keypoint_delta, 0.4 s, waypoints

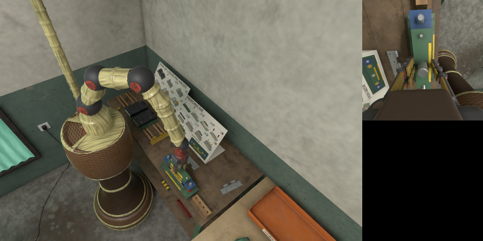R 20 1227 658, -2 100 2, -80 0 -60, 46. Base. Camera 2173, 2 76 65, 100 -3 0

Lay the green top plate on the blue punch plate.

R500495500493501494508501506 B500500500
